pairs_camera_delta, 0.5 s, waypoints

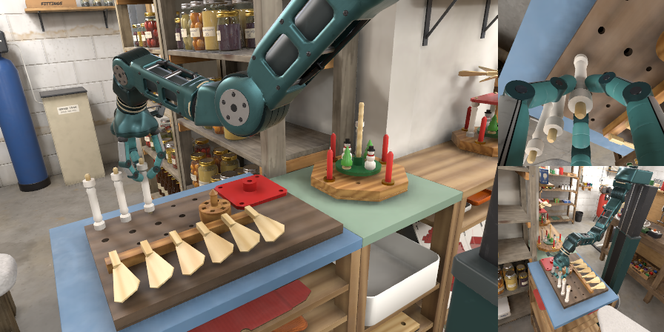R -237 16 796, 6 93 37, 59 26 -76, 12, tips 0 -15 151, 12 7 151, -12 7 151. Base. Camera 1213, -6 -93 -36

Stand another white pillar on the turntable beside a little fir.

position x=+55 y=-43 z=+7 rotation rx=+0.2 ry=+6.9 rz=+3.0 grip=-12 thumb thumb_x=+0 thumb_y=+17 thumb_z=-10 index index_x=-24 index_y=-14 index_z=-17 middle middle_x=+23 middle_y=-13 middle_z=-17 | base forward=+0 left=+0 turn_left=+0.0
